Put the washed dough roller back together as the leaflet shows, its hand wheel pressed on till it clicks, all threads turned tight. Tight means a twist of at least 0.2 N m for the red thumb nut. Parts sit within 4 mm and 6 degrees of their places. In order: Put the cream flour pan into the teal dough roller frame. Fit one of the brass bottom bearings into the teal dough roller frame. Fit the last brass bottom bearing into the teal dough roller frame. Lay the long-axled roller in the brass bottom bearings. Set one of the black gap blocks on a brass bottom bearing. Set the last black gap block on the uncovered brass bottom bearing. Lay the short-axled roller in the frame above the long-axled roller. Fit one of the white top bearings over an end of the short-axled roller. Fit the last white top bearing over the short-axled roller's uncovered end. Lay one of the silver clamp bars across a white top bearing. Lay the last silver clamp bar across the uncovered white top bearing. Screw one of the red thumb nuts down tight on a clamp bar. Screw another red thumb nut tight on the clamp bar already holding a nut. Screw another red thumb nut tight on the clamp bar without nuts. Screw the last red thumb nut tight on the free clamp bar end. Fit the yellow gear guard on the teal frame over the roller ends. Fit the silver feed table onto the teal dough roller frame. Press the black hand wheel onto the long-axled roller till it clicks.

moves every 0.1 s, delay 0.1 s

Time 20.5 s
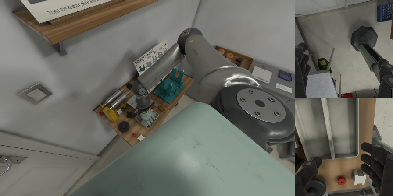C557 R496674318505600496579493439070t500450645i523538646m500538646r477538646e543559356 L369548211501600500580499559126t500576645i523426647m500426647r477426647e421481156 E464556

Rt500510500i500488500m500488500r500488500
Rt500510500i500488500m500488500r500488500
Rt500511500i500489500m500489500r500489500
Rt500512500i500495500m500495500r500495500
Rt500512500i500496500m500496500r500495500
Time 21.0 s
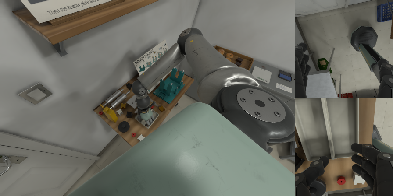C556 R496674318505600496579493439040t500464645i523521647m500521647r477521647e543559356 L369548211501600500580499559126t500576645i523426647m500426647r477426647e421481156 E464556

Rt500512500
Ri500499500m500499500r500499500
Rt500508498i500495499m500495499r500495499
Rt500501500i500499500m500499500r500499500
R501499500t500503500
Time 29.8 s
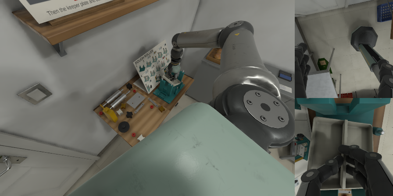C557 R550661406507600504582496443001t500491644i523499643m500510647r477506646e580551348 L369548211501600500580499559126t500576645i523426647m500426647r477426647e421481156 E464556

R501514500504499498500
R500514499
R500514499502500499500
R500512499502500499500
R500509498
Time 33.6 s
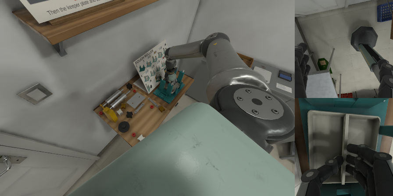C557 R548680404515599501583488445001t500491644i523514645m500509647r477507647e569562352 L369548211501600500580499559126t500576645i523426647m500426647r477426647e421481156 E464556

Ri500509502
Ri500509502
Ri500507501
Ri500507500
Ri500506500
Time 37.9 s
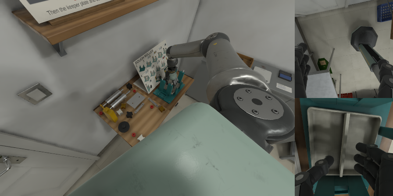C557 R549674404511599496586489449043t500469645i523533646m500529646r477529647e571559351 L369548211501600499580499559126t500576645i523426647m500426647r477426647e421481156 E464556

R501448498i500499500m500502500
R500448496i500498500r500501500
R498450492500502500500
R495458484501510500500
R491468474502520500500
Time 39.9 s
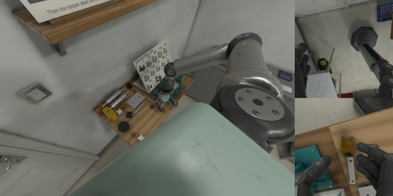C556 R528675348501600500421501438047t500467645i523532646m500531646r477531646e588559344 L369548211501600500580499559126t500576645i523426647m500426647r477426647e421481157 E464556

hold
hold
hold
hold
hold
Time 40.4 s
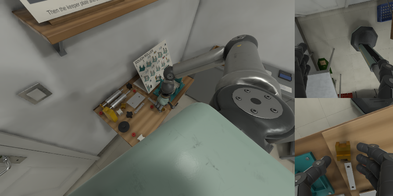C556 R527676347500600500420500440047t500467645i523532646m500531646r477531646e588560344 L369548211501600500580499559126t500576645i523426647m500426647r477426647e421481157 E464556

R500500500
hold
R500499500
hold
hold
R501510499
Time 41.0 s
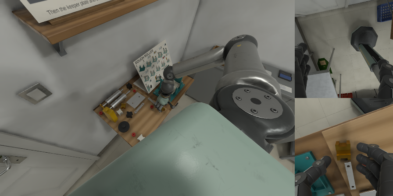C557 R527676348500600500420500440047t500467645i523532646m500531646r477531646e588560344 L369548211501600500580499559126t500576645i523426647m500426647r477426647e421481157 E464556

R500521500
R500521500499501500500
R500516500
R501509499500500500500
hold
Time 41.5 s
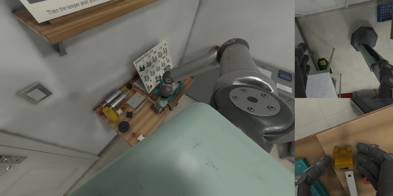C557 R527685348500600499419500441047t500467645i523532646m500531646r477531646e585564345 L369548211501600500580499559126t500576645i523426647m500426647r477426647e421481156 E464556

hold
hold
Rt500502500i500498500m500499500r500499500
Rt500505500i500495500m500495500r500495500
hold
Rt500505500i500495500m500495500r500495500
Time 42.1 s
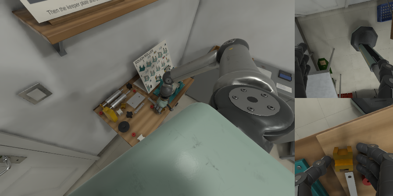C557 R527685348500600499420500441042t500469645i523529646m500529646r477529646e584564345 L369548211501600500580499559126t500576645i523426647m500426647r477426647e421481157 E464556

Rt500505500i500495500m500495500r500495500
Rt500505500i500495500m500496500r500496500
Rt500505500i500495500m500496500r500496500
Rt500505500i500495500m500496500r500496500
Rt500501500i500495500m500495500r500496500
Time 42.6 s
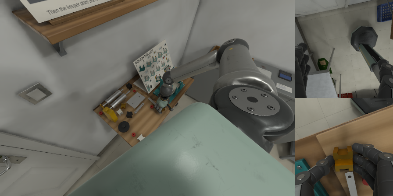C556 R527685348500600499420500441031t500474645i523523646m500523646r477523646e584564345 L369548211501600500580499559126t500576645i523426647m500426647r477426647e421481157 E464556

Rt500501499i500499500m500499500r500501500
Rt500508497i500497499m500498499r500498499
Rt500515495i500495498m500495498r500495498
Rt500518494i500492498m500492498r500492498
Ri500492498m500492498
Rm500491498
hold
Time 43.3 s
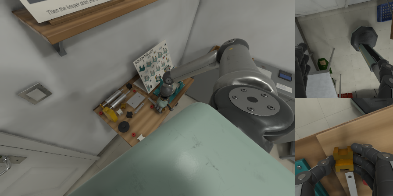C557 R527685348500600499420500441028t500477645i523522647m500522647r477521646e584564345 L369548211501600500580499559126t500576645i523426647m500426647r477426647e421481156 E464556

hold
hold
R500496499
R499482502
R497465507
R495455515500498500500e507480499
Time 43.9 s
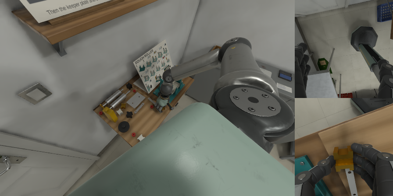C557 R527680349500600499420500441028t500477645i523522647m500522647r477521646e586563345 L369548211501600499580499559126t500576645i523426647m500426647r477426647e421481156 E464556

R493453521500496500500e504481500
R492454524500496500500e500484501
R492455526500496500500e499482502
R494455529501497500500
R499458531501497499500
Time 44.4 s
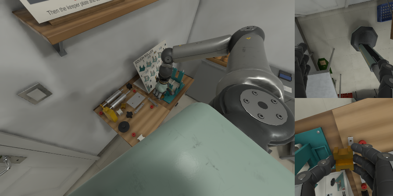C557 R523655362499600500424499436028t500477645i523522647m500522647r477521646e588553344 L369548211501600500580499559126t500576645i523426647m500426647r477426647e421481156 E464556

R508466534500496499500
R516475539500496500500
R525485541500496500500t500515495i500491497m500491497
R531494540500496499500
R533498541501496499500
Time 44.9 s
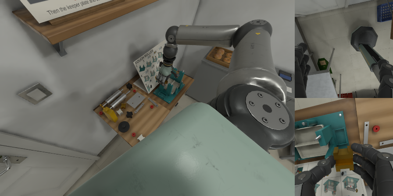C557 R531642382500600499428499430028t500477645i523522647m500522647r477521646e589548344 L369548211501600500580499559126t500576645i523426647m500426647r477426647e421481156 E464556

R533499540501497500500
R533498540501497500500e495496503
R533498539501497500500
R533498540501496499500
R534499539500496499500
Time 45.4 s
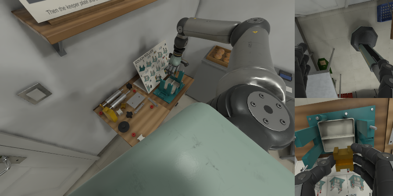C557 R549641405500600499433499426028t500477645i523522647m500522647r477521646e587547345 L369548211501600500580499559126t500576645i523426647m500426647r477426647e421481156 E464556

R533501539501496499500
R531505536501497499500
R522512525
R512517514
R505512505
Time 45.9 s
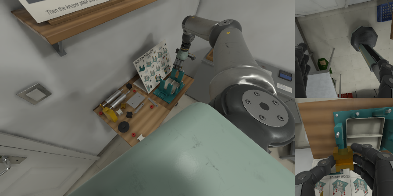C557 R564647423500600499437499422028t500477645i523521647m500522647r477521646e569553352 L369548211501600499580499559126t500576645i523426647m500426647r477426647e421481156 E464556

R502502499501500500500
hold
hold
hold
R499499499
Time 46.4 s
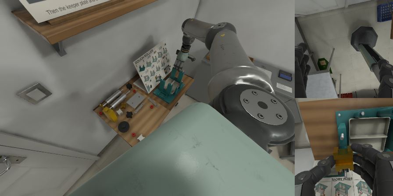C557 R565648424500600500437500422028t500477645i523521647m500522647r477521646e569554353 L369548211501600500580499559126t500576645i523426647m500426647r477426647e421481156 E464556

R499500499
R500503499499502501500
R500503498
R499502498
R500501498500501500500
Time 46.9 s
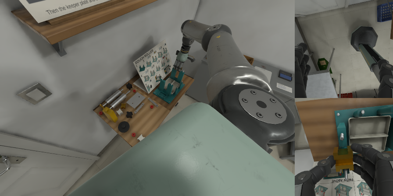C557 R564650424499600499436498423028t500477645i523521647m500522647r477521646e566555353 L369548211501600499580499559126t500576645i523426647m500426647r477426647e421481156 E464556

R500502497
R500503497
hold
hold
hold
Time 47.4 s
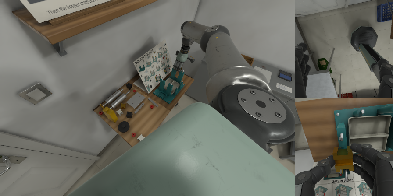C556 R564651424499600499435498424028t500477645i523521646m500522646r477521646e565556354 L369548211501600500580499559126t500576645i523426647m500426647r477426647e421481156 E464556

R500498497
R500494497501500499500
hold
hold
hold
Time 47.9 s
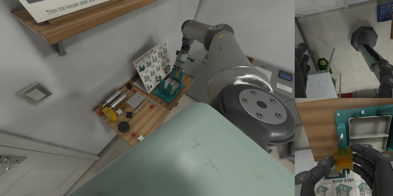C557 R564650424500600499435499424028t500477645i523521646m500522646r477521646e568555352 L369548211501600499580499559126t500576645i523426647m500426647r477426647e421481156 E464556

R499498498
hold
R500498498
hold
hold
R500498497
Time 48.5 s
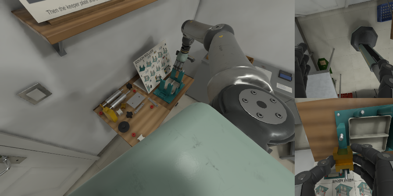C557 R565650424500600500435500424028t500477645i523521646m500522646r477521646e568555353 L369548211501600499580499559126t500576645i523426647m500426647r477426647e421481156 E464556

hold
R499500498
R499502498
R500503498
R500501498
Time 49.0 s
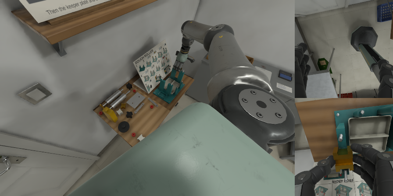C557 R564651424500600500435500424028t500477645i523521646m500522646r477521646e568555353 L369548211501600500580499559126t500576645i523426647m500426647r477426647e421481156 E464556

hold
hold
R500498498
hold
R500505498
R500517498
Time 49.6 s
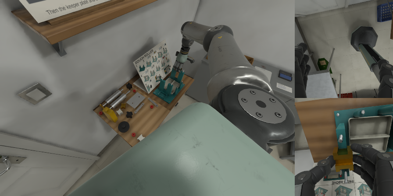C557 R564653424500600500435500424028t500477645i523521646m500522646r477521646e567557353 L369548211501600500580499559126t500576645i523426647m500426647r477426647e421481156 E464556

R500526499
R500530499
R499530498
R500527498e481523499
R501523499e483521498
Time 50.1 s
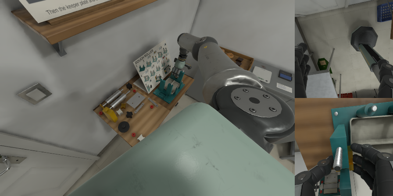C557 R564668423500600499435499424028t500477645i523521646m500522646r477521646e560566353 L369548211501600499580499559126t500576645i523426647m500426647r477426647e421481156 E464556

R500517499e485519497
R500510498e489514498
R500503498
hold
hold
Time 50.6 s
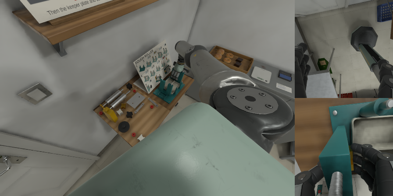C557 R564675424500600500435500424028t500477645i523521646m500522646r477521646e554575352 L369548211501600500580499559126t500576645i523426647m500426647r477426647e421481156 E464556

hold
R500501498t500507498i500496499m500495499r500496499
R500501498500501500500t500499500i500499500m500499500r500499500
Ri500501500m500501500r500501500
R501501498500500500500
Rt500500499i500501500m500501500r500502500
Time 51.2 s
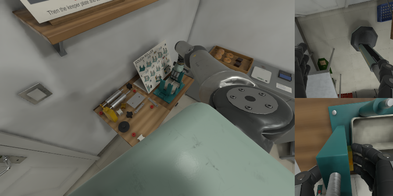C557 R564675424500600500434500424031t500475645i523522646m500523647r477521646e554575352 L369548211501600500580499559126t500576645i523426647m500426647r477426647e421481156 E464556

R501499498t500499500i500501500m500501500r500502500
Rt500495500i500505500m500505500r500506500
R501496498t500494500i500507500m500507500r500507500
R500487498t500495500i500505500m500505500r500505500
R499476498m500502500
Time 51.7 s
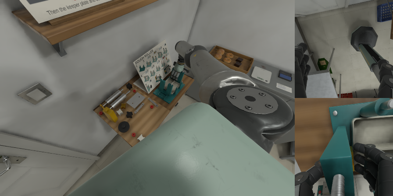C557 R565674424500600500435500424040t500471645i523528647m500529647r477528647e554575352 L369548211501600500580499559126t500576645i523426647m500426647r477426647e421481156 E464556

R499466498t500499500
R500461497
R500458496
R500460497
R500476497
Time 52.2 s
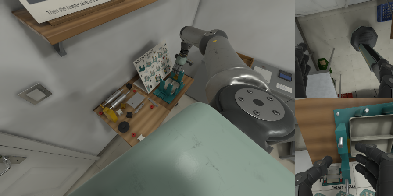C557 R564655424500600500435500424043t500469645i523529647m500530647r477529647e565560353 L369548211501600500580499559126t500576645i523426647m500426647r477426647e421481156 E464556

hold
R499499498500499500500
hold
hold
hold
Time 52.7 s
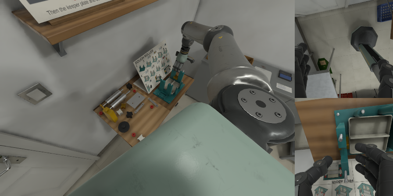C557 R564651424500600500435500424043t500469645i523529647m500530647r477529647e568556353 L369548211501600499580499559126t500576645i523426647m500426647r477426647e421481156 E464556

hold
R500498498
R500498497
hold
hold
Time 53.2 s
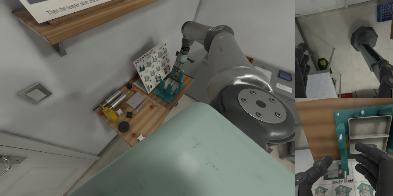C557 R565651423500600500435500424043t500469645i523529647m500530647r477529647e569556352 L369548211501600500580499559126t500576645i523426647m500426647r477426647e421481156 E464556

hold
Rt500498501i500504501m500502501r500504501
Rt500487504i500517502m500512503r500517502
Rt500475504i500543500m500528503r500542500
Rt500464501i500557491m500538500r500557491
Rt500467498i500549485m500533497r500550485
